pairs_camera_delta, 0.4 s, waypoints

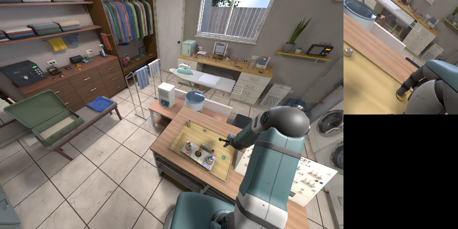R 414 220 877, -8 64 76, 56 -60 57, 23, tips 15 20 124, 16 74 125, 6 43 74. Base. Camera 941, 0 -70 -71

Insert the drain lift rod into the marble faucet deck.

position x=+126 y=-47 z=+79 rotation rx=+3.1 ry=+6.5 rz=+13.8 grip=-1 thumb thumb_x=+0 thumb_y=-1 thumb_z=+0 index index_x=+0 index_y=+0 index_z=+0 middle middle_x=+0 middle_y=+0 middle_z=-1 | base forward=+0 left=+0 turn_left=+0.0
